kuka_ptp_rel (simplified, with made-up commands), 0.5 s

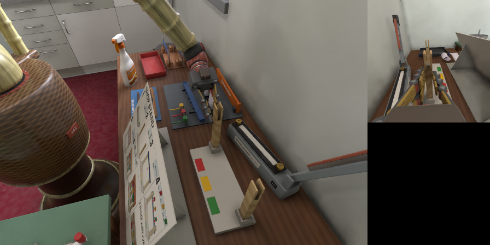R joints -28 43 53 48 -73 78 145, 696 61 806, 34 -88 -34, -93 -37 0, 19. Torso joints 192. Base. Camera 694 -404 1253, -15 69 -71, 99 16 -5

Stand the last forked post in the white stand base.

PTP_REL {A1 0.14, A2 3.60, A3 -0.67, A4 -2.19, A5 -0.22, A6 -0.30, A7 0.59}
GRIP(0.2)
